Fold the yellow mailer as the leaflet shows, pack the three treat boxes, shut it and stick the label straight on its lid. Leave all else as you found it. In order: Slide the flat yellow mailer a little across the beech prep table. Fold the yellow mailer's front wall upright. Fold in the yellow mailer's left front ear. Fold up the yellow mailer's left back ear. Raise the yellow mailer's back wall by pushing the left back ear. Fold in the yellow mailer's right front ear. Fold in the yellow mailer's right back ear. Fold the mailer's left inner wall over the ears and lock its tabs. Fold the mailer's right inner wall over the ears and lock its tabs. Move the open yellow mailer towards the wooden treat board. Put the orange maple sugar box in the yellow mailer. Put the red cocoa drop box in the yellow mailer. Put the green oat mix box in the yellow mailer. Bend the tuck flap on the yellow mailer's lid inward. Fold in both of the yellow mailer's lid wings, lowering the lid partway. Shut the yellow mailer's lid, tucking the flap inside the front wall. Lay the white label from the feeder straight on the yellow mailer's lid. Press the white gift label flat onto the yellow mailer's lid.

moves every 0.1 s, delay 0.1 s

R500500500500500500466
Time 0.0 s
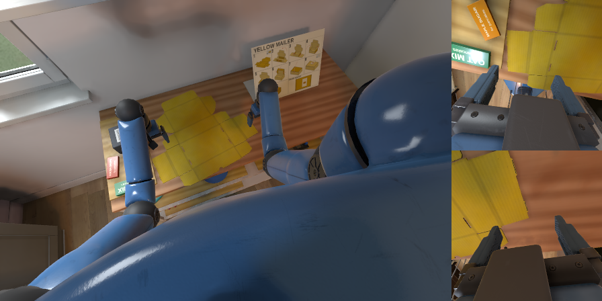C565 R542702384500600500590500543094e543643304 L427676337500600500590500543094e440641262

R487500490502493501500 L497504499503508500500
R466500474506482503500 L491512498507521500500
R453501464508475505500 L487516496507529499500
R449500461509473505500 L486516496504531498500
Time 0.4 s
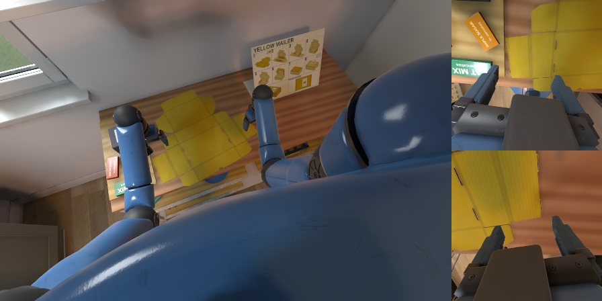C565 R532702376497600505581499558078e542646296 L424680336501600506597498523094e440642258

R449500462509472505500 L486517497503532498500
R450502463508473505500 L487518497504532499500
R450502463508473506500 L488517498505531499500
R450501462508473506500 L488517498506531499500
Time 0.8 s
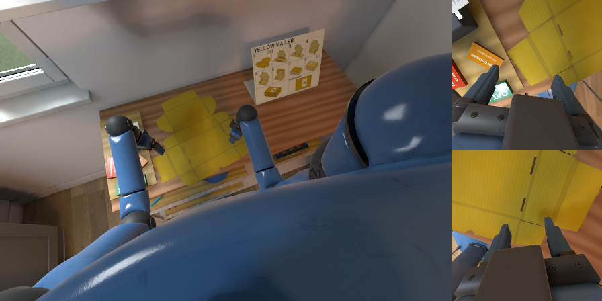C565 R507702357484597516546494589060e543650273 L418688335509599510595495469094e437644254

R449501462508473506500 L488517496506532498500
R449501461508473506500 L488517495505531498500
R449500461509473505500 L487516496506531499500
R449500461509473505500 L487516497506531499500
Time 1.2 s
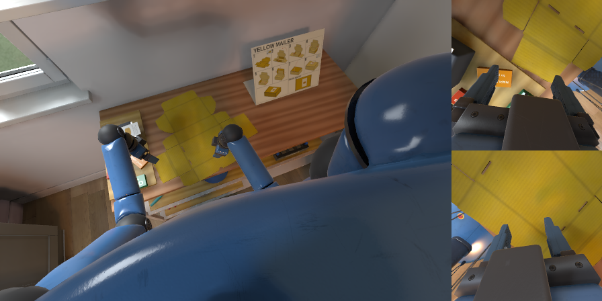C565 R487703342471594518512485598060e547650265 L413695334516598513573497432094e435644253

R449501461508473506500 L491512498504523499500
R450501461507473506500 L497505499502510500500
R450500460508472506500
R449500460508472506500 L500499500500500500500
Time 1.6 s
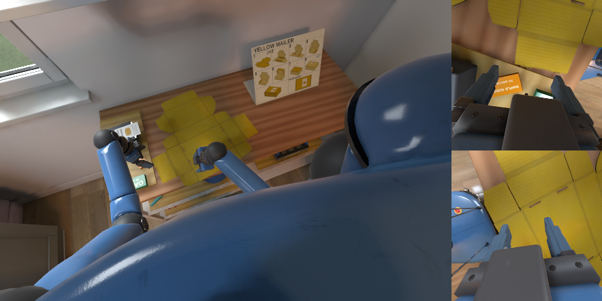C565 R465703324457589515473472592060e551649263 L410700333521597513552500415094e433644253

R463501470506480504500
R483500487 L500500500
R496500498500498501500
hold
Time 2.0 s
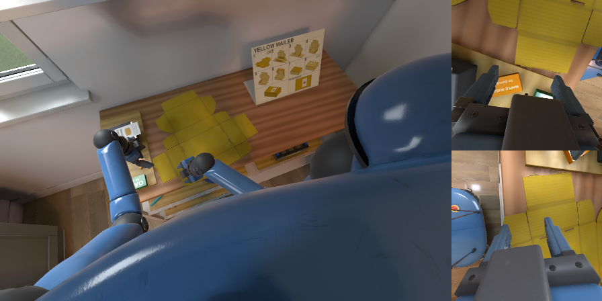C565 R453703314450586510454464581060e550649266 L410700333521597513552500415094e433643253

hold
hold
B500499500
B500493500
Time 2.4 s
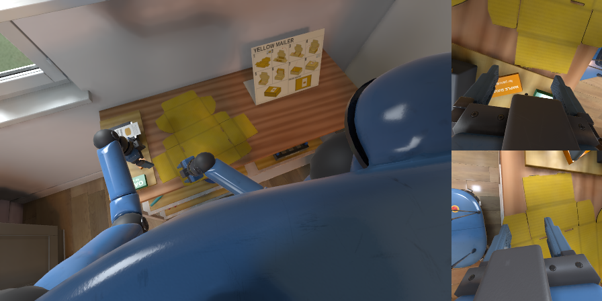C565 R453703314450586510454464581060e550649266 L410699333521597513552500415094e432644253

B499482499
B499470499
B499460498
B498452498
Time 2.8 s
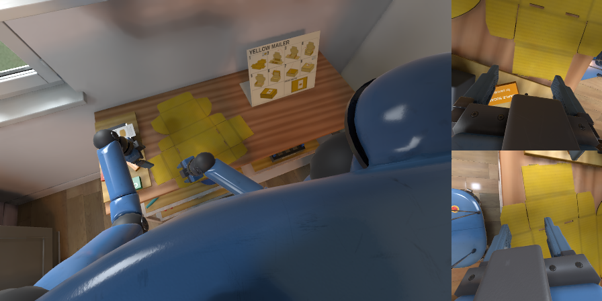C565 R454703315450586510454464581060e552649267 L411700333521597513552500415094e434644254

B498448498
B498448498
B498451498
B498456498
